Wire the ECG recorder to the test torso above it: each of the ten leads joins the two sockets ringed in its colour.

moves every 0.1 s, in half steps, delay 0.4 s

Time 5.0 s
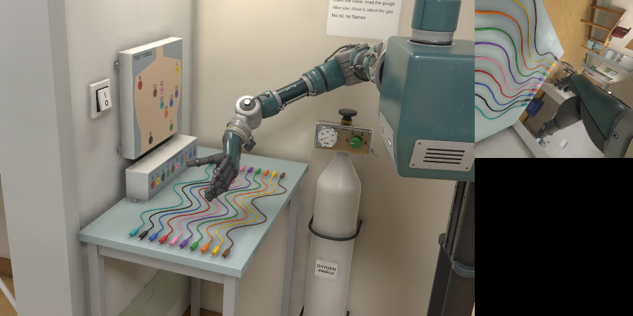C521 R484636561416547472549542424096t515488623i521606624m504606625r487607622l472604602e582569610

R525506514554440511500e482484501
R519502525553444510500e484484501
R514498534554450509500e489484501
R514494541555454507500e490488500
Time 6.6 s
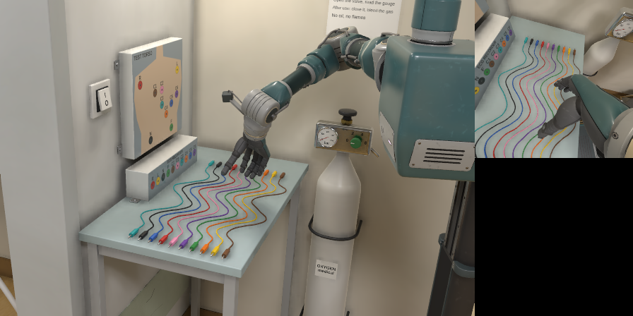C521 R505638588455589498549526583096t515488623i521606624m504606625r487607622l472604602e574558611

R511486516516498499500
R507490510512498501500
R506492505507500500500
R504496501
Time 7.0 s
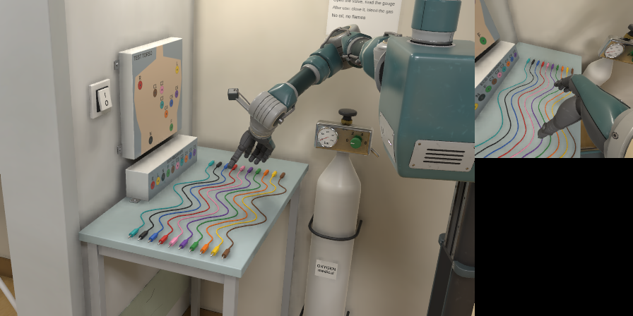C521 R509633595455588515545508589096t515488623i521606624m504606625r487607622l472604602e576558611

R501498498
hold
hold
hold
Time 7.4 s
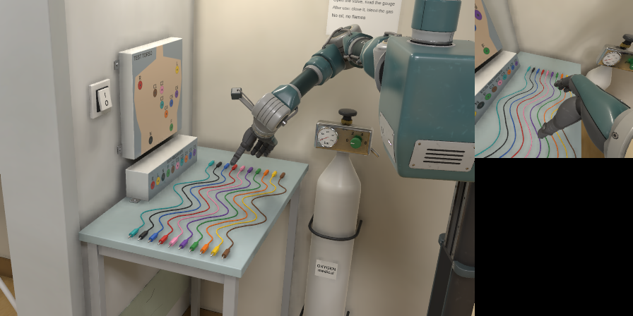C521 R510631598455587521544501590096t515488623i521606624m504606625r487607622l472604602e577558611

hold
R502498497
R504498495
hold
R502498497
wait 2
B500499500
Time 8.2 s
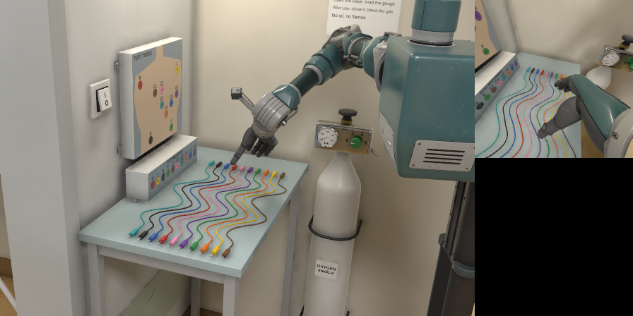C521 R510631598455587522545500590096t515488623i521606624m504606625r487607622l472604602e577558611

B503493497
B508482493
B513470489
B517462486
B517460485
B516463486
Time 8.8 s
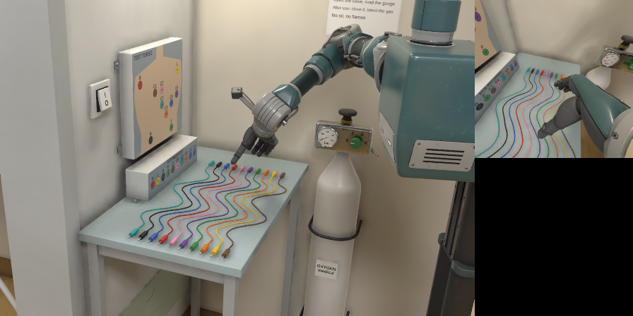C521 R511630600455587522545500589096t515488623i521606624m504606625r487607622l472604602e577558612

B512472490
B507484494
hold
hold
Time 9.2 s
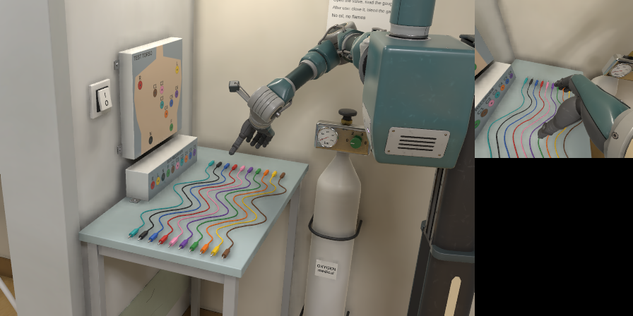C521 R510631620457587523549501587096t515488623i521606624m504606625r487607622l472604602e577557627

hold
hold
hold
hold
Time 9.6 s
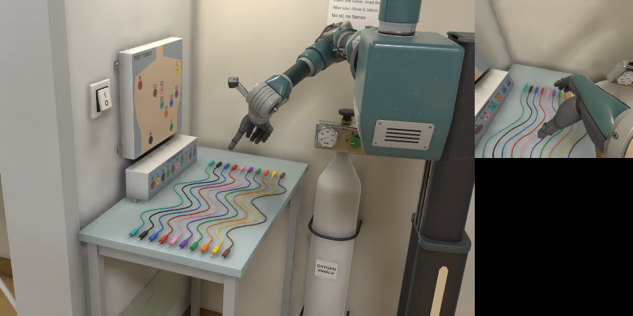C521 R510631628457587524550501587096t515488623i521606624m504606625r487607622l472604602e577558636

hold
hold
hold
Ri499500500m500495500r500499500
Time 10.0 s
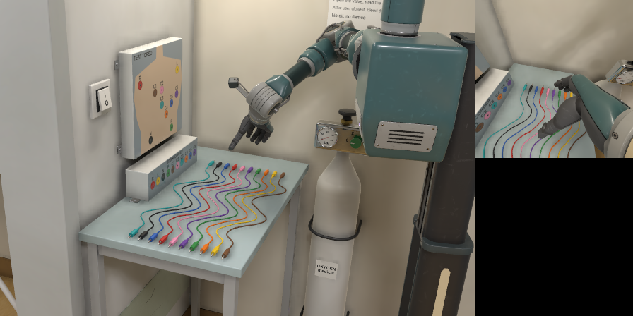C521 R510631627457587524550501587096t515488623i521606624m504606625r487607622l472604602e577558635

Ri497500500m500471496r500482501l500495503
Ri496500500m501447477r501452490l503467506
Ri495500500m502449460r502438461l507440489
Rm502470456r502458450l507444460
Rr501484463l502472455
